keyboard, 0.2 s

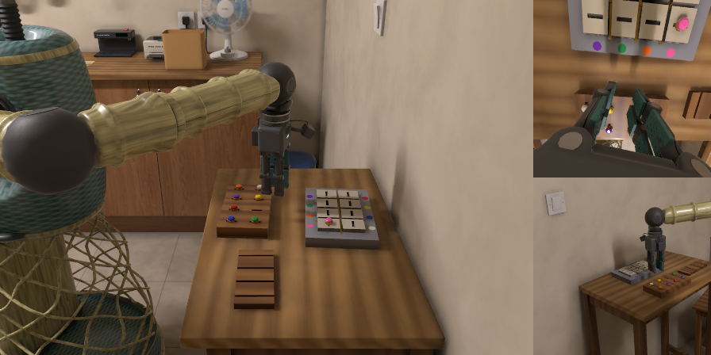R 17 489 949, 1 100 -1, -28 0 -96, 30. Camera 571, 0 45 89, 100 0 0

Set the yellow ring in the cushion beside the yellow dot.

> a17 f4 w16 q9
